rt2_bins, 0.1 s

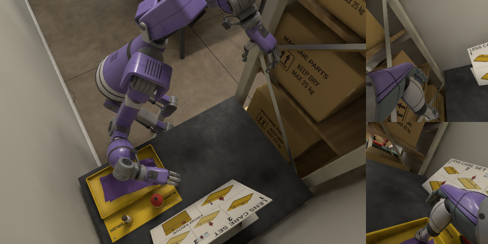R 213 -508 35, 36 13 -93, 93 -12 34, 74, tips 14 2 124, 21 92 126, 4 92 125, -12 93 122. L 496 -178 443, 5 -10 -99, -89 45 -9, 74, tips 15 -2 124, 21 -92 126, 4 -92 125, -13 -92 122. Base. Camera 315 -762 1110, -6 44 -90, 99 12 -1

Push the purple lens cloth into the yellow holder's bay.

0 128 128 131 128 128 128 53 128 128 128 128 128 128 128 128 128 128 128 128 128 128 128 128 128 128 58 128 128 128 128 128 128 128 128 128 128 128 128 128 128 128
